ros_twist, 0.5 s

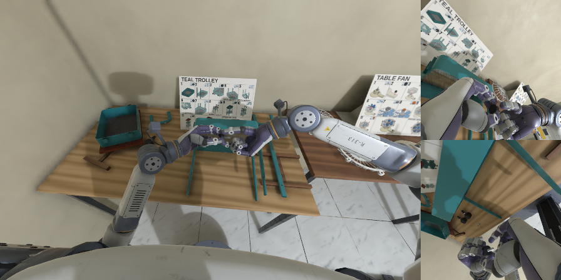R 440 -19 268, 0 100 0, -9 0 -100, 21, tips 15 21 125, 15 71 125, 7 44 70, -10 40 64, -21 39 58. L 440 0 271, 0 -100 -3, -99 0 14, 14, tips 15 -32 124, 24 -61 125, 6 -61 125, -10 -41 56, -22 -41 51. Base. Head 5 49. Camera 127 6 617, 65 5 -76, 8 -100 0

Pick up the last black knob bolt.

right_twist: {linear: {x: 0.000, y: -0.012, z: 0.000}, angular: {x: 0.00, y: 0.00, z: 0.00}}
right_gripper: {position: 0.021}
right_thumb: {thumb_x: 0.000, thumb_y: 0.000, thumb_z: 0.000}
right_index: {index_x: 0.000, index_y: 0.000, index_z: 0.000}
right_middle: {middle_x: -0.001, middle_y: 0.000, middle_z: 0.005}
right_ring: {ring_x: 0.000, ring_y: 0.000, ring_z: 0.005}
right_little: {little_x: -0.001, little_y: 0.000, little_z: 0.002}
left_twist: {linear: {x: 0.000, y: 0.000, z: 0.000}, angular: {x: 0.00, y: 0.00, z: 0.00}}
left_gripper: {position: 0.000}
left_thumb: {thumb_x: 0.000, thumb_y: -0.003, thumb_z: -0.001}
left_index: {index_x: -0.001, index_y: 0.002, index_z: 0.000}
left_middle: {middle_x: 0.000, middle_y: 0.003, middle_z: 0.000}
left_ring: {ring_x: 0.000, ring_y: -0.002, ring_z: -0.001}
left_little: {little_x: 0.000, little_y: 0.000, little_z: 0.000}
cmd_vel: {linear: {x: 0.000, y: 0.000}, angular: {z: 0.000}}
head: {pan: 0.00, tilt: 0.00}
